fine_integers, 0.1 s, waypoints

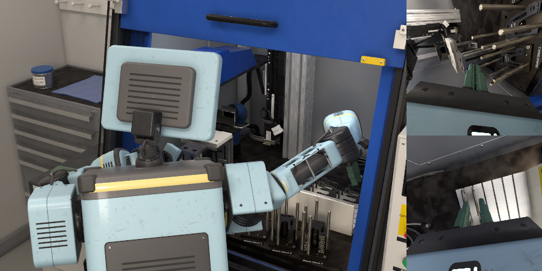R 421 -713 112, -23 -26 -94, -73 68 -1, 22. L 477 -117 204, 71 -51 -48, -17 54 -82, 2. Base. Camera -1259 38 1083, 91 -12 -41, -14 -99 -2
42080,-71332,11152,11151,-25811,2084,2226,47703,-11706,20369,-6771,21735,-10709,222,0,0,0

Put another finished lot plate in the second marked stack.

41152,-72429,7762,11472,-25623,2034,2226,47806,-11795,15731,-6777,21738,-10728,31,-14,-32,5
